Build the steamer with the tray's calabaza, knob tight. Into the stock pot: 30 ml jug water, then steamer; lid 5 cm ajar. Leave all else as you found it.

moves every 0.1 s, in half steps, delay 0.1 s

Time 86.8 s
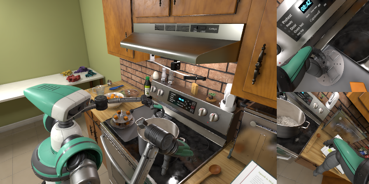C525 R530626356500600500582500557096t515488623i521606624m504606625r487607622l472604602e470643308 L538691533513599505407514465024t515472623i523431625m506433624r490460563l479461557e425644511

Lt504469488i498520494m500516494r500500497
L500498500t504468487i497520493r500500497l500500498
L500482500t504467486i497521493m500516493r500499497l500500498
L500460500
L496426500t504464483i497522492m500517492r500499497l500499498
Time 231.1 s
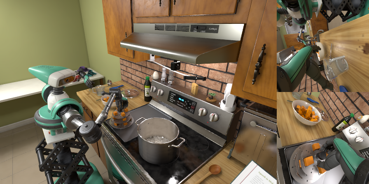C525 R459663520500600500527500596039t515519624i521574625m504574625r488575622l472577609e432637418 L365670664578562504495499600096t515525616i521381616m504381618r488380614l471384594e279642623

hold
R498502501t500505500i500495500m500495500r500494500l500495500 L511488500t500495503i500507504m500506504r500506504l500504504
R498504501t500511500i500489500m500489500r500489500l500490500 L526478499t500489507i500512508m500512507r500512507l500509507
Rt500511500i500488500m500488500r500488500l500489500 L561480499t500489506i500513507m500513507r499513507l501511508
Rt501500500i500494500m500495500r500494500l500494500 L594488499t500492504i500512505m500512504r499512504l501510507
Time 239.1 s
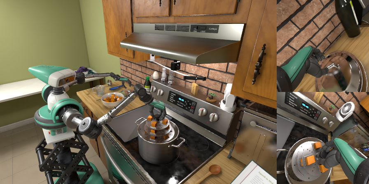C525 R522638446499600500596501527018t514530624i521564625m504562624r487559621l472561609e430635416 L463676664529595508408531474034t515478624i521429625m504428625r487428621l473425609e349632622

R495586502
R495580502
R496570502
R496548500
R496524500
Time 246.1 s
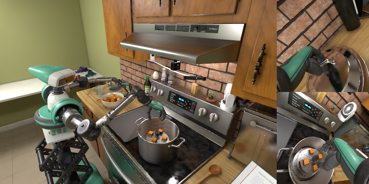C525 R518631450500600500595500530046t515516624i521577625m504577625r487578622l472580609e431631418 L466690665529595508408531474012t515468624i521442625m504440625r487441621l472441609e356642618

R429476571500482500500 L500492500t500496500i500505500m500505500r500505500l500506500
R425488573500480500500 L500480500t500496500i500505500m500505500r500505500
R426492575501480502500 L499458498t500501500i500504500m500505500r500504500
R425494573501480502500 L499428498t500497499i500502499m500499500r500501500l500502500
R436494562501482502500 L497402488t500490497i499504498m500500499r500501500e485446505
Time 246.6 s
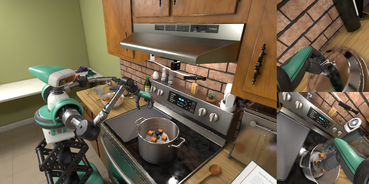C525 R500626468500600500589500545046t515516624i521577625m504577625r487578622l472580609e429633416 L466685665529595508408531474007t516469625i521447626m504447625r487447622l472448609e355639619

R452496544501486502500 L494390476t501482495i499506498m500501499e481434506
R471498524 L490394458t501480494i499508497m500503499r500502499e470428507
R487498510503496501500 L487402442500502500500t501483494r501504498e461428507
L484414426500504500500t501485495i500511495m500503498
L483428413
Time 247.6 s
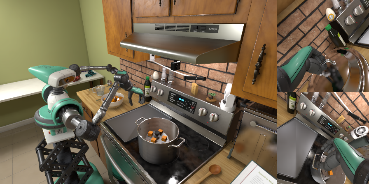C525 R491625477500600500585500553046t515516624i521577625m504577625r487578622l472580609e429634416 L463647631531595508408532479002t516464624i522447625m504447624r487447622l472449610e342608617

L520472390500504500500e522464466
L523478391500506500500e527470463
L527482394499506503500e532474459
L527482394498504501500e535474456
L527480394500504500500e536476453
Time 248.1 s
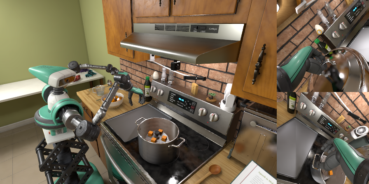C525 R491625477500600501585500553046t515516624i521577625m504577625r487578622l472580609e429634416 L469642606530595506407531482002t516464624i522447625m504447624r487447622l472449610e347601609

L526480392500506500500
L528480391500506500500m500501500r501504498e541496460
L528482393500504500500e543502459
L528482393500504500500e543500450
L526482398500504500500e539498445
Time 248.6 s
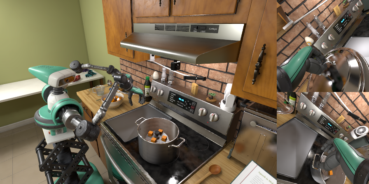C525 R491625476500600501585500553046t515516624i521577625m504577625r487578622l472580609e429633416 L477638578530595505406531486002t516464624i522447625m504447624r487447622l472449610e357598598

L523484404500504500500e536498444
L518484424499504498500e529500456
L512488449e522510477
L506492473e516514493
hold
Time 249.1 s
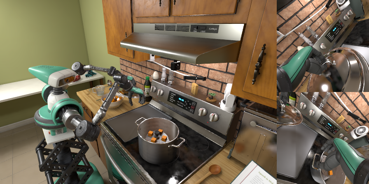C525 R491625476500600501585500553046t515516624i521577625m504577625r487578622l472580609e429634416 L483635556531595504406531489002t516464624i522447625m504447624r487447622l472449610e367599586

L499496498
Lt499487496
hold
hold
hold
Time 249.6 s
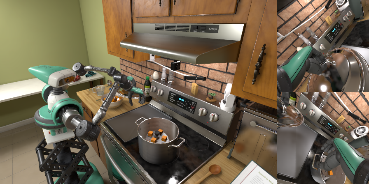C525 R491625476500600501585500553046t515516624i521577625m504577625r487578622l472580609e429633416 L483635555531595504406531489002t515464624i522447625m504448624r487447622l472449610e367600586

hold
hold
R500500500 L496496500
R502502499
hold
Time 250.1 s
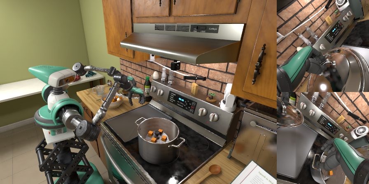C525 R491625477500600501585500553046t515516624i521577625m504577625r487578622l472580609e429634416 L483635555531595503406531489002t515464624i522447625m504448624r487447622l472449610e367599586

hold
R497498499
hold
hold
hold
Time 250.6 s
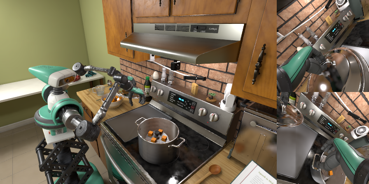C525 R492626476500600501585500553046t515516624i521577625m504577625r487578622l472580609e429634416 L483635555531595503406531489002t515464624i522447625m504448624r487447622l472449610e367599586

hold
hold
hold
hold
hold
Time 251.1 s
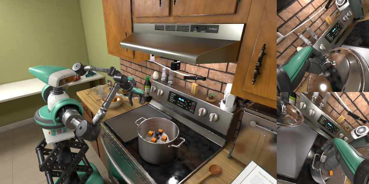C525 R492626476500600501585500553046t515516624i521577625m504577625r487578622l472580609e429634416 L483635555531595503406531489002t515464624i522447625m504448624r487447622l472449610e367599586

hold
hold
hold
hold
Lt501486495
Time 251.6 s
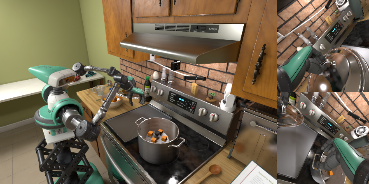C525 R492626476500600501585500553046t515516624i521577625m504577625r487578622l472580609e429634416 L483635555531595503406531489002t515464624i522447625m504448624r487447622l472449610e367599586

hold
hold
hold
hold
hold
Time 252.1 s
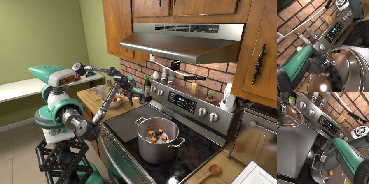C525 R492626476500600501585500553046t515516624i521577625m504577625r487578622l472580609e429634416 L483635555531595503406531489002t516464624i522447625m504448624r487447622l472449610e367599586

hold
hold
hold
hold
B499497500
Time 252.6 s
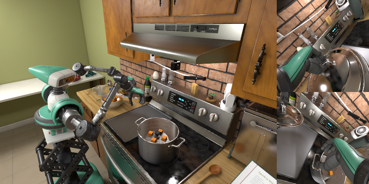C525 R492626476500600501585500553046t515516624i521577625m504577625r487578622l472580609e429634416 L483635555531595503406531489002t516464624i522447625m504448624r487447622l472449610e367599586

B496490500
Lt500487496i498510496m501502499r501505498 B493480500
B490472500
L501496488503500501500 B488465500
B487460500
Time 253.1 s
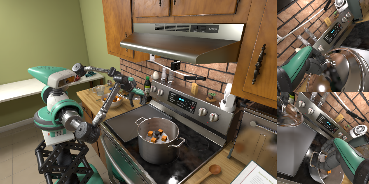C525 R494625468500600500585500553046t515516624i521577625m504577625r487578622l472580609e432634405 L485635547531595503406531489002t516464624i521447625m505448624r488449621l472449610e370599575

B486458501
B486460501
B488464500
Lm499500500r500503498 B490469500
B492477500
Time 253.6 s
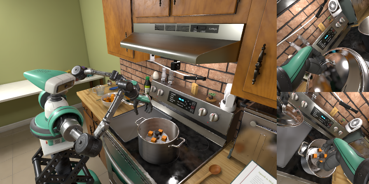C525 R501626447500600501585500553046t515516624i521577625m504577625r487578622l472580609e439634385 L492634526531595504406531489002t516464624i521447625m505448624r488449621l472449610e377599556

B495486500
B498494500
B499494500
B499488500
B498480500
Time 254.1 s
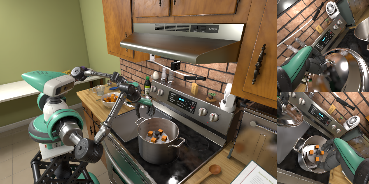C525 R503625442500600500585500553046t515516624i521577625m504577625r487578622l472580609e441634380 L494634521531595504406531489002t516464624i521447625m504448624r487449621l472449610e379599550

B498473500
B497467500
B496461501
B495457501
B496453501
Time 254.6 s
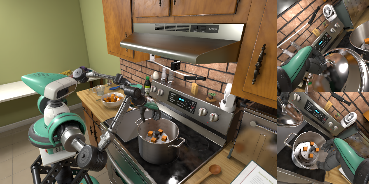C525 R512626428500600500585500553046t515516624i521577625m504577625r487578622l472580609e451634365 L503635507531595504406531489002t515464624i521447625m504448624r487449621l472449610e388599535

Lr501502499 B496450500
B495448500
B494447500
B495447501
B495448501
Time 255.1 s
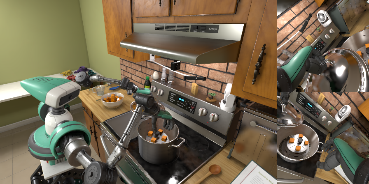C525 R526626405500600501585500553046t515516624i521577625m504577625r487578622l472580609e465634342 L517635484531595504406531489002t515464624i521447625m504448624r488448621l472449610e402599512

B495450500
B495453500
B496458500
B496463501
Lm501501499r500502499 B497469500
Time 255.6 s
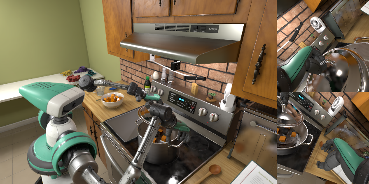C525 R538626384500600501585500553046t515516624i521577625m504577625r487578622l472580609e477634323 L529635463530595504406531489002t515464624i521447625m504448624r488448621l472449610e414599492

B498475500
B499483500
B499490501
hold
hold
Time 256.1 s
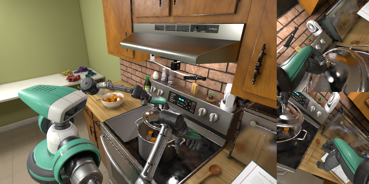C525 R544626376499600501585500553046t515516624i521577625m504577625r487578622l472580609e481634316 L534635455530595504406531488002t515464624i521447625m505448624r488448621l472449610e418599486

hold
hold
hold
hold
hold
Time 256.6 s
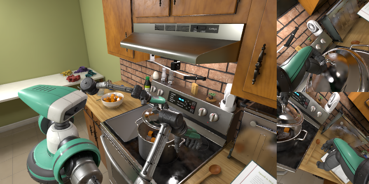C525 R543626377500600501585500553046t515516624i521577625m504577625r487578622l472580609e481634316 L534635456531595504406531488002t515464624i521447625m505448624r488448621l472449610e418599486

hold
hold
hold
hold
hold
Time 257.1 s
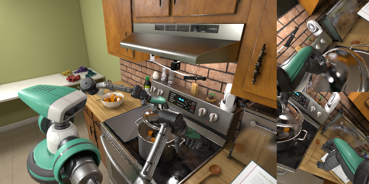C525 R543626377500600501585500553046t515516624i521577625m504577625r487578622l472580609e481634316 L534635456531595504406531488002t515464624i521447625m505448624r488448621l472449610e418599486

hold
hold
hold
hold
hold
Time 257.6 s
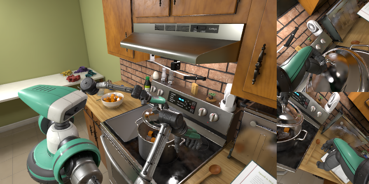C525 R543626377500600501585500553046t515516624i521577625m504577625r487578622l472580609e481634316 L534635456531595504406531488002t515464624i521447625m505448624r488448621l472449610e418599486

hold
hold
hold
hold
hold
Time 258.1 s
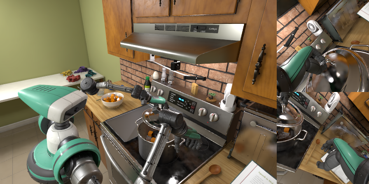C525 R543626377500600501585500553046t515516624i521577625m504577625r487578622l472580609e481634316 L534635456531595504406531488002t515464624i521447625m505448624r488448621l472449610e418599486

hold
hold
hold
hold
hold
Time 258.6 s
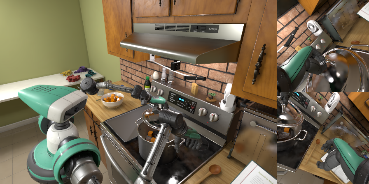C525 R543626377500600501585500553046t515516624i521577625m504577625r487578622l472580609e481634316 L534635456531595504406531488002t515464624i521447625m505448624r488448621l472449610e418599486

hold
hold
hold
hold
hold
